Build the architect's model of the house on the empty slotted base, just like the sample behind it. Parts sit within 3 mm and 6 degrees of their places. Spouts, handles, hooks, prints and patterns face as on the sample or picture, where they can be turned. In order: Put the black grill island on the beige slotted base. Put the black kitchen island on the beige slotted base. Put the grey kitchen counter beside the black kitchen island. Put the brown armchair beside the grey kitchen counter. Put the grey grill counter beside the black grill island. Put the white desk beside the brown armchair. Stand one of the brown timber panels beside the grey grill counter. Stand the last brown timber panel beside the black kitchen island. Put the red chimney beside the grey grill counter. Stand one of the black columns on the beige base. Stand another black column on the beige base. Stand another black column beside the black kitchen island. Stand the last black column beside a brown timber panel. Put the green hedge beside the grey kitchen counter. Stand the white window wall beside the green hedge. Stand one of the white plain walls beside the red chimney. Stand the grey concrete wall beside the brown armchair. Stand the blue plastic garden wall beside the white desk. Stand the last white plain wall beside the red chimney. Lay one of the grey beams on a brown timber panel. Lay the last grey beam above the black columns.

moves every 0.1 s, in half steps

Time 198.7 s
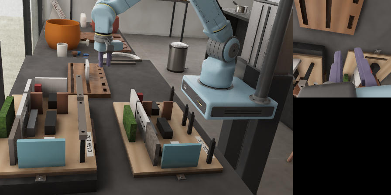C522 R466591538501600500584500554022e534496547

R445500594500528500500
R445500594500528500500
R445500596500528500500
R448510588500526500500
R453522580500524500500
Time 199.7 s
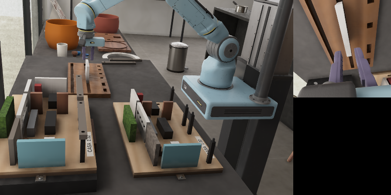C522 R445597572501600499598500521022e516508561

hold
R499510504
R501524510
R500544518
R499556524
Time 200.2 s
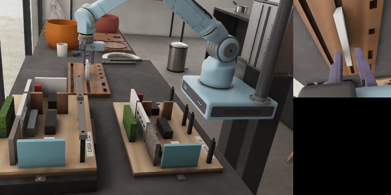C522 R445604575500600499598500521022e514510561

R497550522
R498532512
R501514506
hold
R500500500
hold
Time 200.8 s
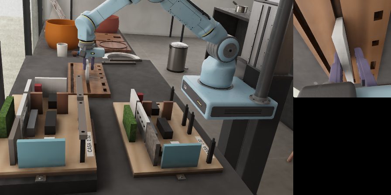C522 R445610578500600499598500521022e511514563

R500500500500502500486
hold
hold
hold
R502498500
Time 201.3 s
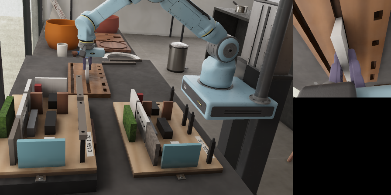C522 R445610578500600499598500520011e511514563

R502486500
R500470498500498500497
R505454493500494500497
R514446488500490500497
R529458476500482500497
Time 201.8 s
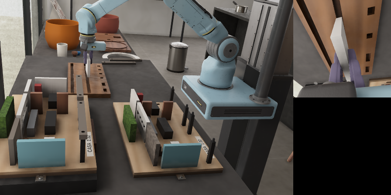C522 R447601576500600499597500524011e515508563

R543480463500474500497
R551494454500466500497
R555498453502464500497
R555500451500464498497
R557500451500464498497
